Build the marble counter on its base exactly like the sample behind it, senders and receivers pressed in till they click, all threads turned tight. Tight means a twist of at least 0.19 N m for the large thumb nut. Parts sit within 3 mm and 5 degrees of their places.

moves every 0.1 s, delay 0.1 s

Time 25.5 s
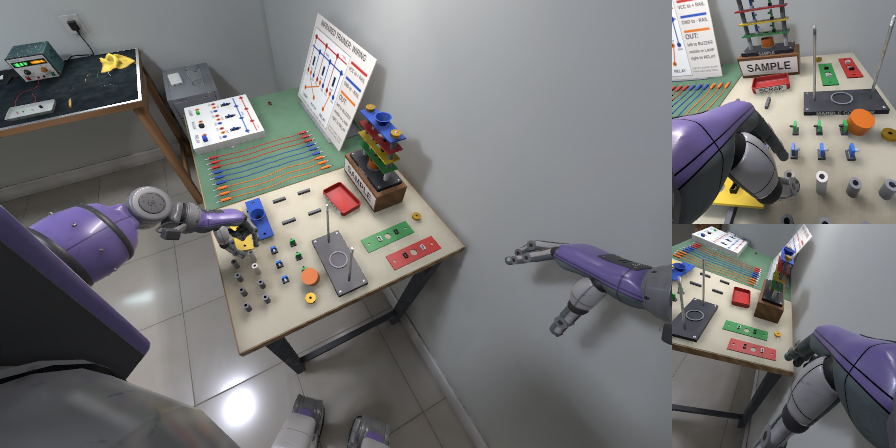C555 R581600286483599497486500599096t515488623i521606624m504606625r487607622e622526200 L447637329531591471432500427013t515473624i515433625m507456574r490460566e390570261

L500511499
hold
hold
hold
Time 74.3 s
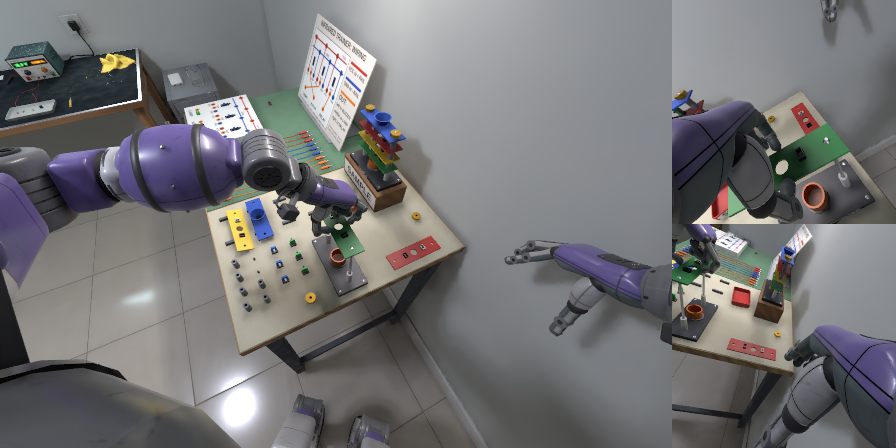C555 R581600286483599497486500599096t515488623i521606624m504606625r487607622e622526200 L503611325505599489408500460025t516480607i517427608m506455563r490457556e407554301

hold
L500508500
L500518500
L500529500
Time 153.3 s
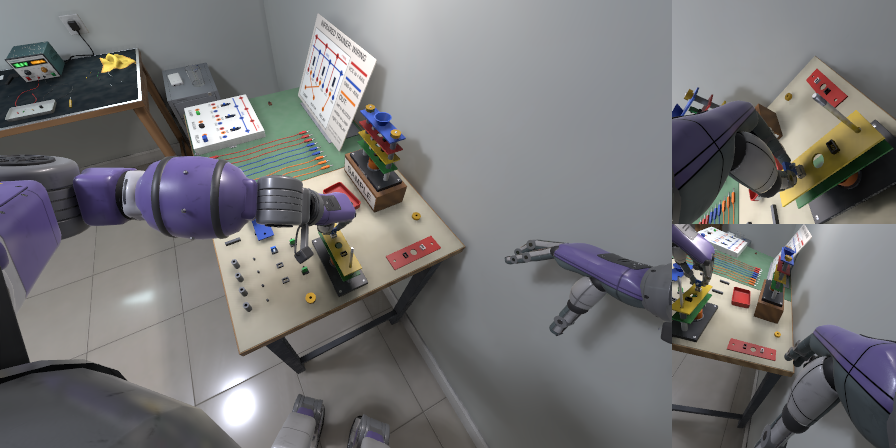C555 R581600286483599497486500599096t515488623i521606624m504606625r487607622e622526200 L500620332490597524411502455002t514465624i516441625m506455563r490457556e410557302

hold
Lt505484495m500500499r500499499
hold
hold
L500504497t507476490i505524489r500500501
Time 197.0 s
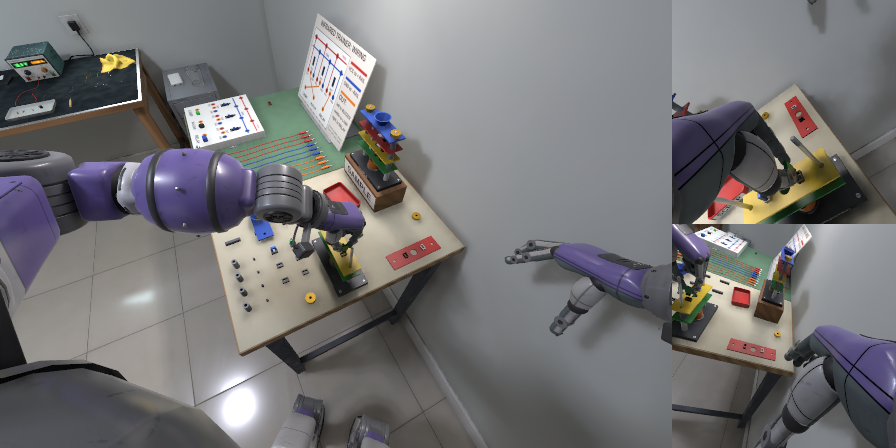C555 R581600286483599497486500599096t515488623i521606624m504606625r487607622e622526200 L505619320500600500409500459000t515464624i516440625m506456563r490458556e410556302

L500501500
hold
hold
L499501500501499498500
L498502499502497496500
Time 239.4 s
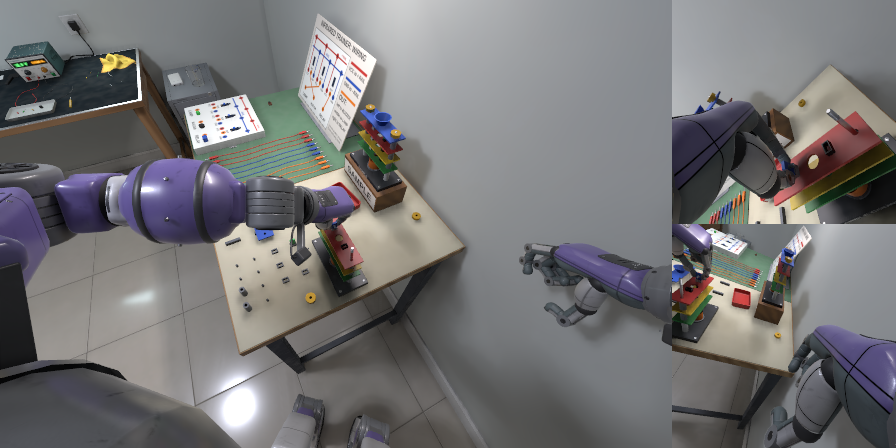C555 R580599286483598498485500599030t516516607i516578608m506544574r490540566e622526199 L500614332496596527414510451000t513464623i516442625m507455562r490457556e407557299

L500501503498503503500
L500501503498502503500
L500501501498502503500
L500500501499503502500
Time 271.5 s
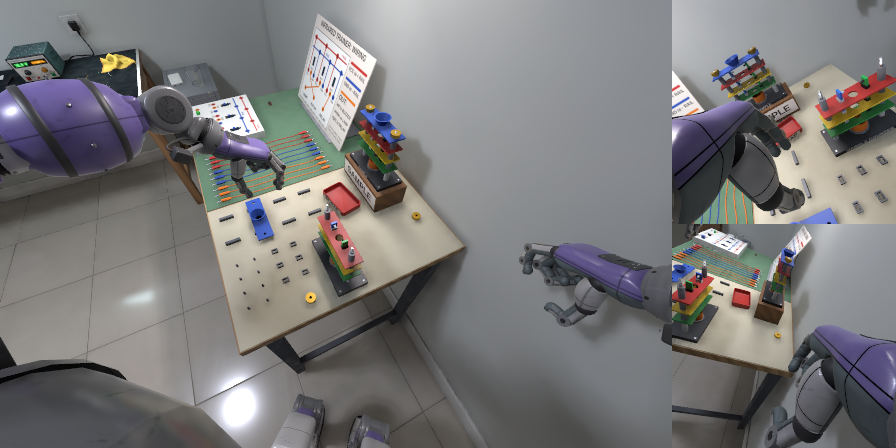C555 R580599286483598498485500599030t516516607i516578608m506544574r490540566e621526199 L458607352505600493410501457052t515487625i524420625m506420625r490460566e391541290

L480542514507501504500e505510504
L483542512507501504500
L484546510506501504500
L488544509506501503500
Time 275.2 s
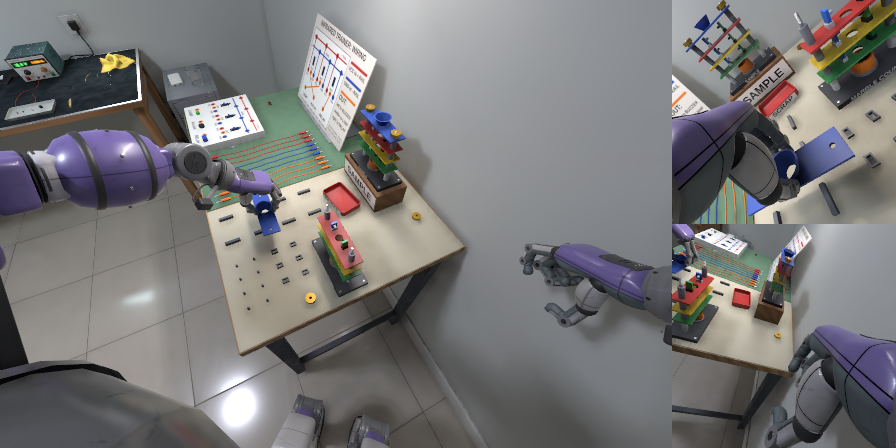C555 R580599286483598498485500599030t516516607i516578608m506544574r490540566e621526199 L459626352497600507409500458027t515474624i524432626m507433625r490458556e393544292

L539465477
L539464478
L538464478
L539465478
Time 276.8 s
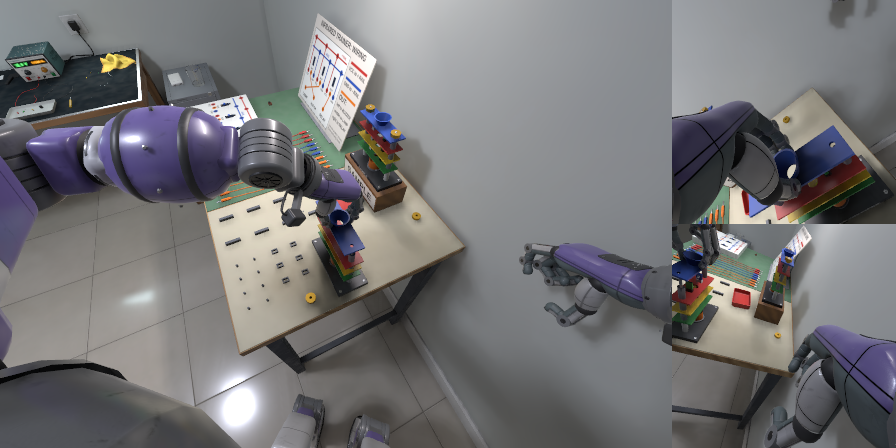C555 R580599286483598498485500599030t516516607i516578608m506544574r490540566e621526199 L502602326497600506409500458027t516474624i524432626m507433625r490457556e407547304

L500502499503497497500
L500504499503497496500
L500505499
L500506500
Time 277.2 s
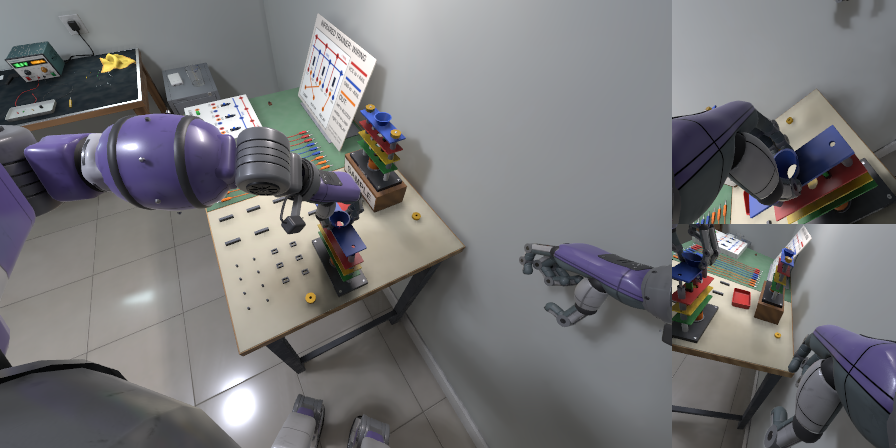C555 R580599286483598498485500599030t516516607i516578608m506544574r490540566e621526199 L502603326501600509411505455027t516474624i524432626m507433625r490457556e406549302

L500506500
L500505500
hold
L500501500
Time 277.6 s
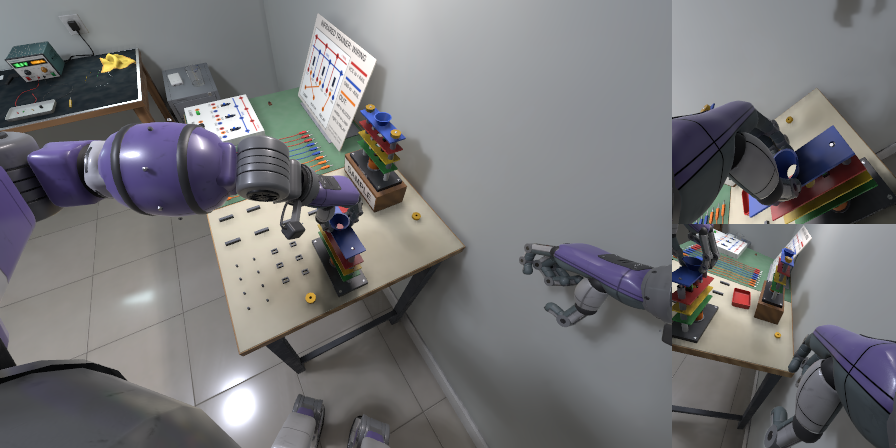C555 R580599286483598498485500599030t516516607i516578608m506544574r490540566e621526199 L502605326501600509411505455027t516474624i524432626m507433625r490457556e406550302

hold
hold
L500503500
L500506500t502486497
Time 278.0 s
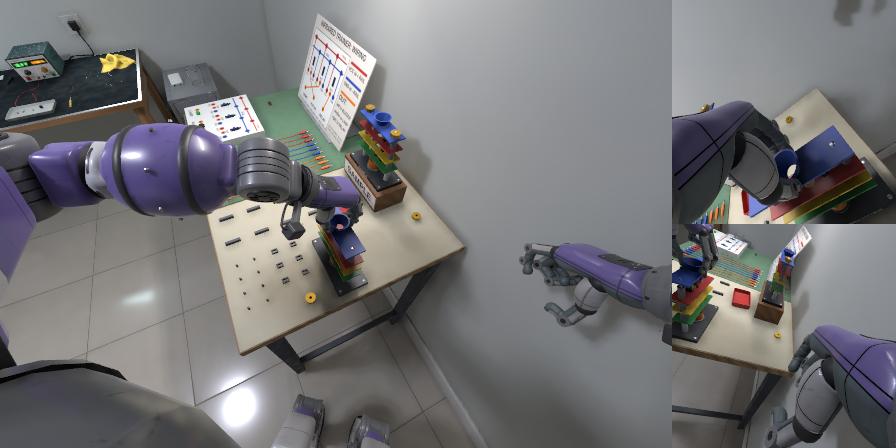C555 R580599286483598498485500599030t516516607i516578608m506544574r490540566e621526199 L502606326501600509411505455027t516474624i524432626m507433625r490457556e406550302

L500507500
L500506500
hold
hold
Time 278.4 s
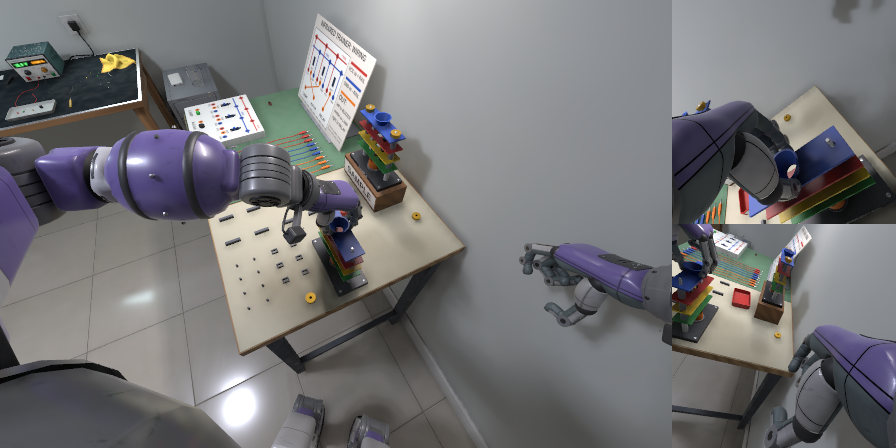C555 R580599286483598498485500599030t516516607i516578608m506544574r490540566e621526199 L502609326501600509411505455027t516474624i524432625m507433625r490457556e406551302

hold
L500500500t501493499i499505499m499504499
L500501500500499500500t500499500i500499500m500501500
Lt500501500m500499500
L500500500500500500500t500502500i500498500m500498500
Lt500503500i500497500m500498499
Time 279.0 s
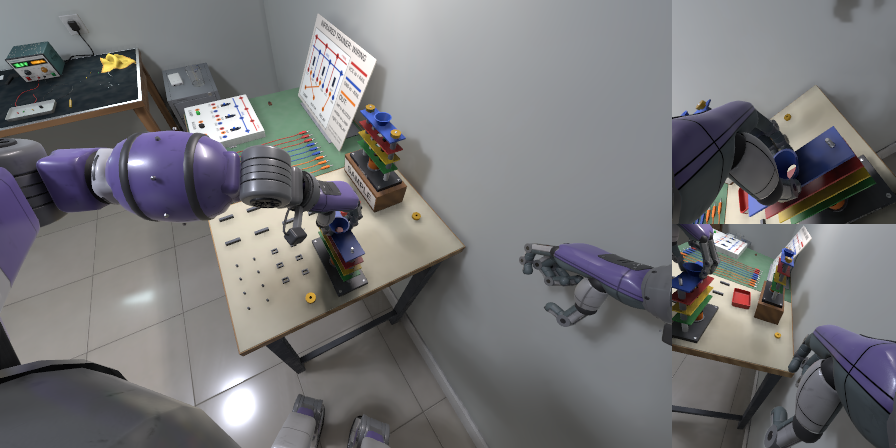C555 R580599286483598498485500599030t516516607i516578608m506544574r490540566e621526199 L502609326501600509411505455029t516476624i524431626m506431626r490457556e406552302

L500499500t500503500i500497500m500497500
L500496500t500509500i500492500m500491500r500501504
L500493500t500511500i500491500m500490500r500501505
L500490500t500507500r500501505
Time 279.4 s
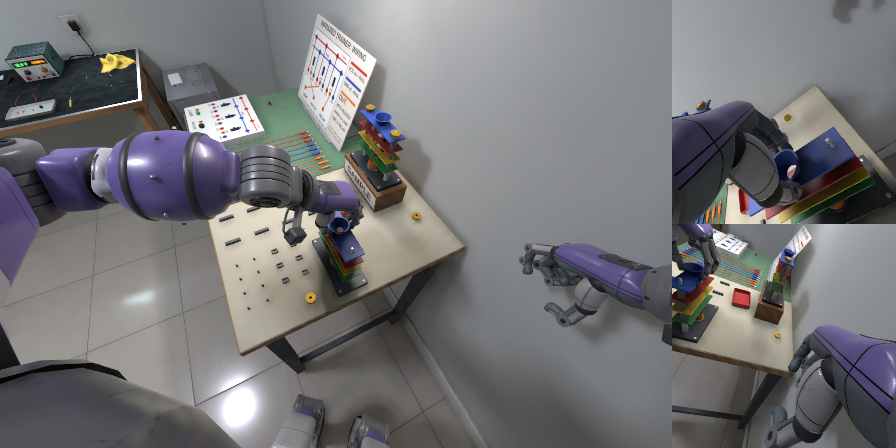C555 R580599286483598498485500599030t516516607i516578608m506544574r490540566e621526199 L502608326501600509411505455042t516482624i524425626m506425626r490458558e406551302

L500488500r500501505
L499492500r500501505
Lr500501504
L500500500
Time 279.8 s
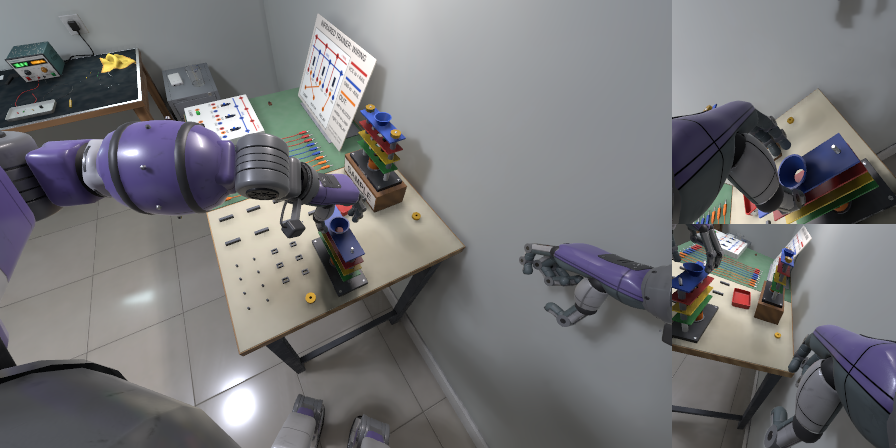C555 R580599286483598498485500599030t516516607i516578608m506544574r490540566e621526199 L502604326501600509411505455052t515487624i524420626m506420625r490459565e405550302

hold
hold
hold
L492494503500499500500t500495500i500505500m500505500
L482488508500498500500
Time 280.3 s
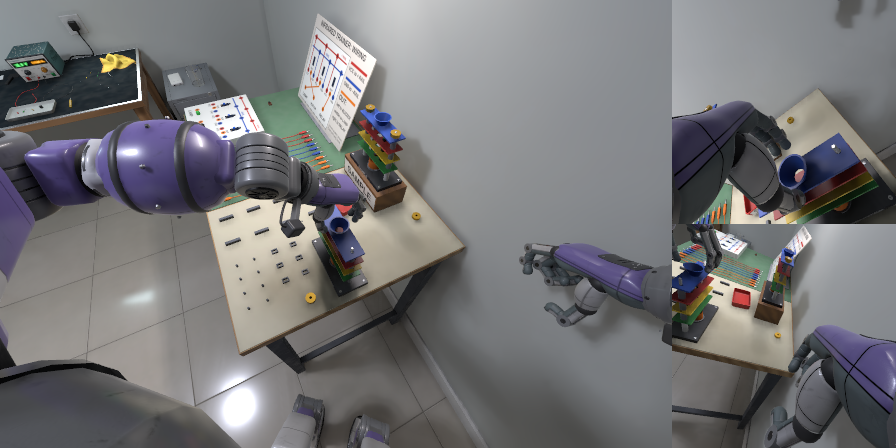C555 R580599286483598498485500599030t516516607i516578608m506544574r490540566e621526199 L501603326501600509411505455050t515486624i524421626m506421625r490459566e405549302

L466490514499495500500t500495500i500505500m500505500
L454497517498493500500t499496500i500504500m500504500
L447509514498491500500t500499500i500501500m500501500
L449520507498490500500t500494499i499504499m500503499r500500499
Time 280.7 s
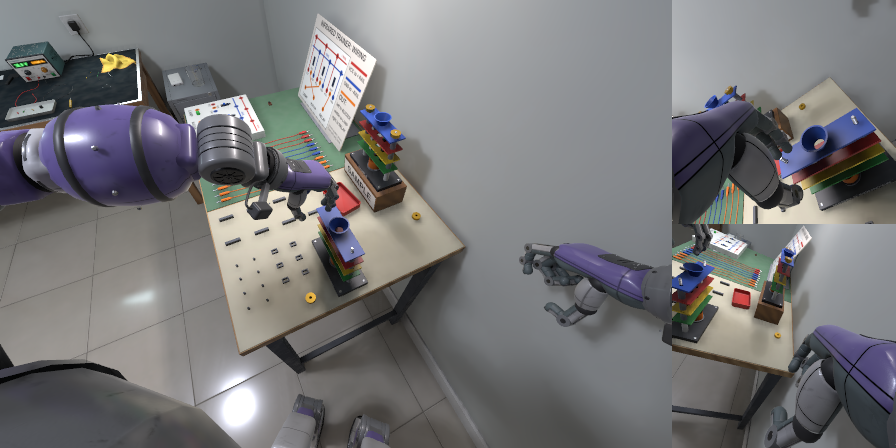C555 R580599286483598498485500599030t516516607i516578608m506544574r490540566e621526199 L484602332500600507416504447039t515481624i524427626m506427625r490459566e393542293

L459534495498490500500t500499500i500501500m500501500r500501500
L470543484498490500500t500495499i500504499m500504499r500500499
L483546474498490500500t500501500i500499500m500500501r500500501e495508489
L494546468498490500500m500499500
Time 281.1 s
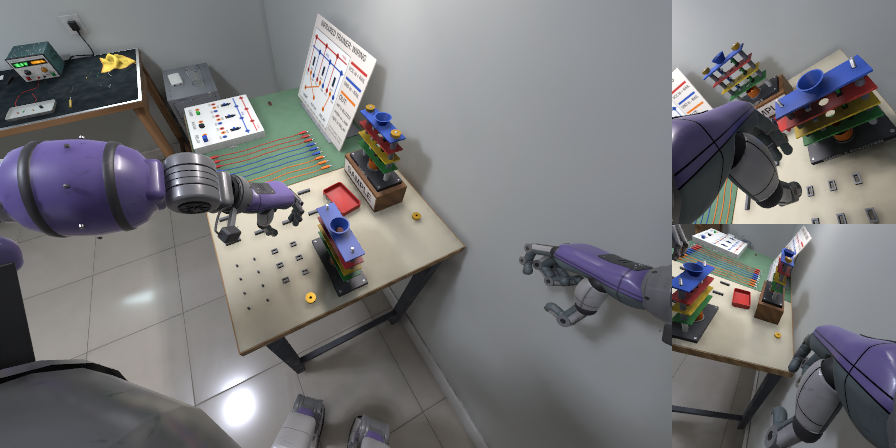C555 R580599286483598498485500599030t516516607i516578608m506544574r490540566e621526199 L471616329500600505423503436033t515477624i524430625m506429625r490460565e388542285

L509539463498490500500t500502501
L521530460498491500500
L530525459498491500500
L534523461499492499500
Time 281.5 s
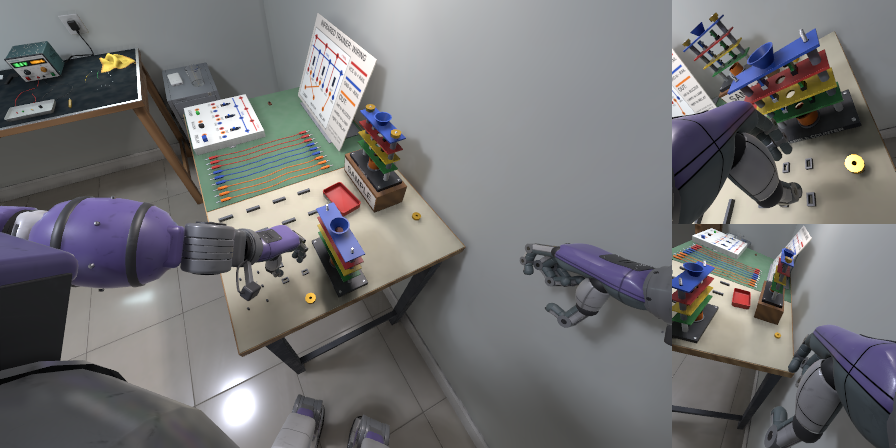C555 R580599286483598498485500599030t516516607i516578608m506544574r490540566e621526199 L476631313500600501432501426036t515479625i523428625m506427625r490460566e390550284

L527526472499494500500
L517529482499496500500
L507528492
L502520498
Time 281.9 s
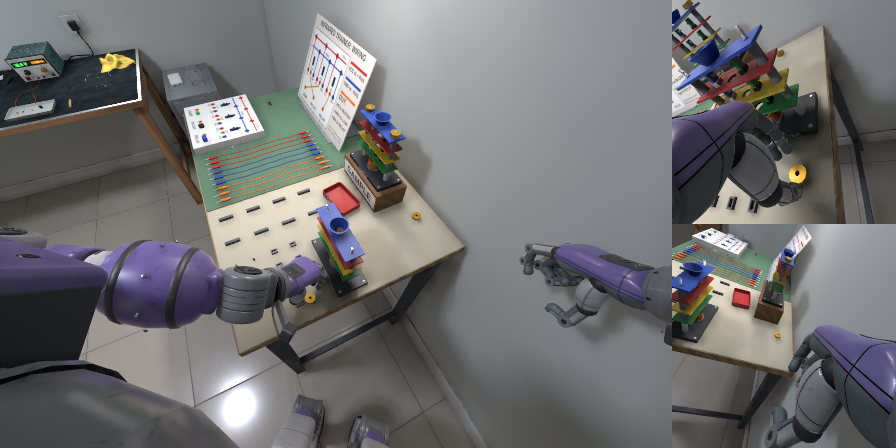C555 R580599286483598498485500599030t516516607i516578608m506544574r490540566e621526199 L485643302500600500439500421036t515479625i523428625m506427625r490460566e399568283

L500512500e504503501
hold
hold
hold
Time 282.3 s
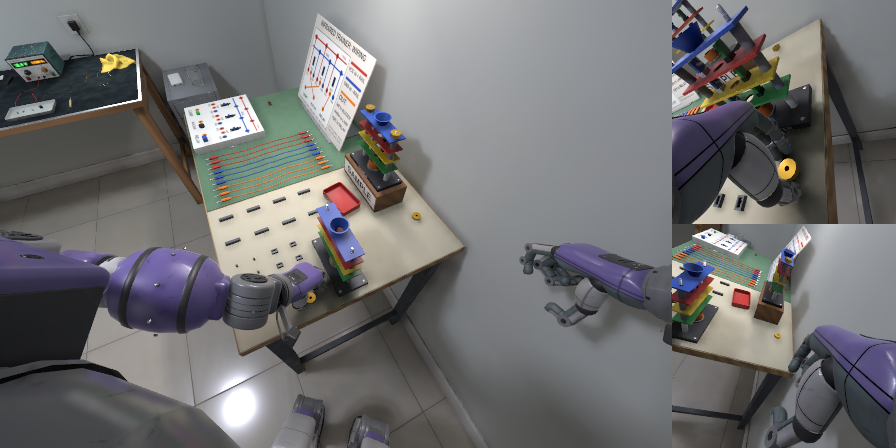C555 R580599286483598498485500599030t516516607i516578608m506544574r490540566e621526199 L485646302500600500439500421036t515479625i523428625m506427625r490460566e400569283

Lt500496499i500502500m500502500
L500500500501499500500t500494499i500504500m500505500
Lt500495500
L500500499500500500500i500504500m500505500
Lt500498500i500504500m500505500
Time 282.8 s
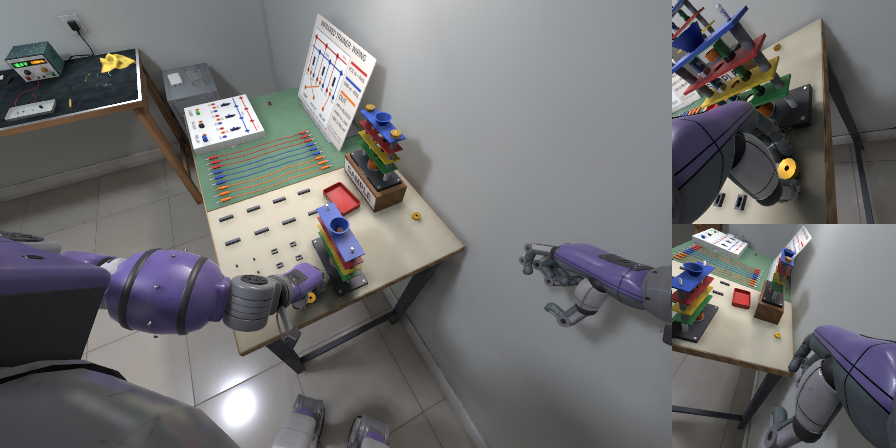C555 R580599286483598498485500599030t516516607i516578608m506544574r490540566e621526199 L485646302500600501439500420027t515474624i523431625m506432625r490460566e400569283

Lt500496500i500504500
Li500504500m500505500
Lt500496500i500504500m500505500
Lt500501500i500502500m499500500
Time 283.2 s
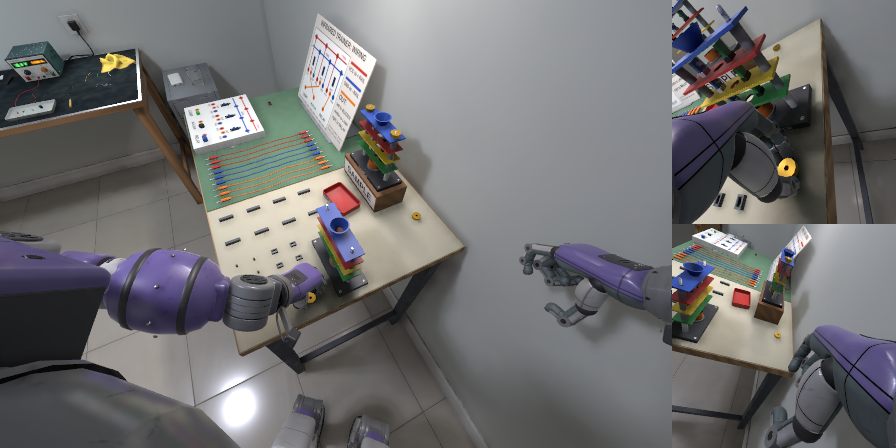C555 R580599286483598498485500599030t516516607i516578608m506544574r490540566e621526199 L485646302500600500439500421019t515471625i524436625m506438626r490460566e400569283

Lt500495499m500502499r500500499
L499498500t501488497i499503499m500504498r500500497
L498488502t501486496i499505498m500506497
L496475506t501490497i499504498m500505498r500500497
L488467517500498500500t500490497i499506498m500506498r500500497
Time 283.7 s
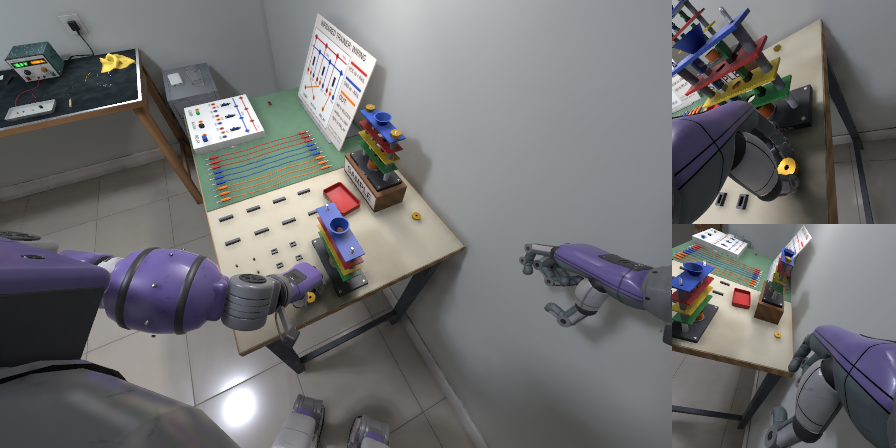C555 R580599286483598498485500599030t516516607i516578608m506544574r490540566e621526199 L485643302500600500439500421017t516469624i523436625m506438625r490460564e398566284

L480464528500495500500
L480461535500493500500r500500497
L488457536500493500500
L497455535500494500500t501489497r500499497
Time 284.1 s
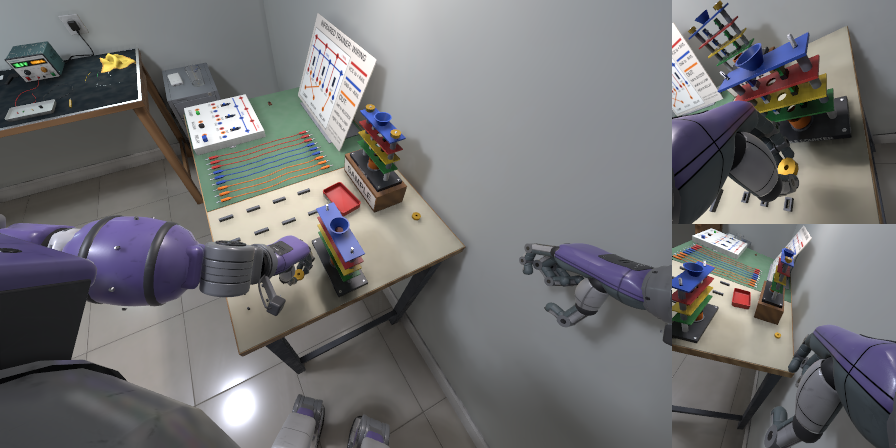C555 R580599286483598498485500599030t516516607i516578608m506544574r490540566e622526199 L479629312500600500444500417017t515469624i523436625m506438625r490460561e393557285

L503454534500494500500r500499497e503482515
L508453533500493500500e508486519
L513454533500493500500
L522459532500493500500r500499499
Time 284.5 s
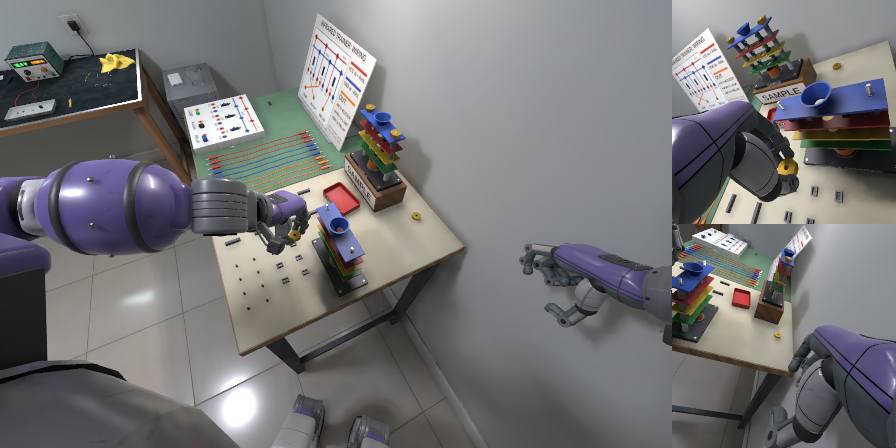C555 R580599286483598498485500599030t516516607i516578608m506544574r490540566e621526199 L479611326500600500452500412017t515469624i523436625m506438625r490459557e394549290

L531468530500493500500
L535486523500494500500
L533502516500495500500
L521513508
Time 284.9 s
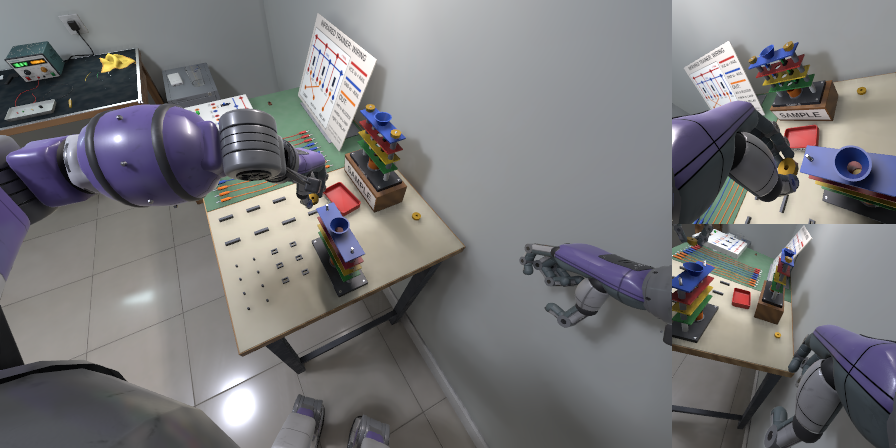C555 R580599286483598498485500599030t516516607i516578608m506544574r490540566e621526199 L492598338500600500461500408017t515469624i523436625m506438625r490458556e409553303

L508515503501499500500t501487497i499507499m499507498r500499500
L501511500t501487496
Lm500507497
Li499507498
